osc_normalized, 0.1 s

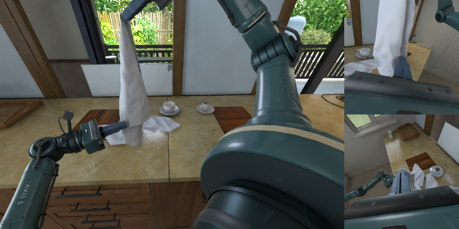R 475 -311 555, 67 47 -58, 57 -82 -1, 2. L 465 -216 238, -24 -97 0, -97 24 0, 0. Head -47 34. Camera 90 -65 527, 56 -61 -55, -73 -68 0

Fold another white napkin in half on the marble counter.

[0.000, 0.000, 0.000, 0.000, 0.000, 0.000, 1.00, 0.000, 0.000, 0.000, 0.000, 0.000, 0.000, 0.99, 0.000, 0.000]
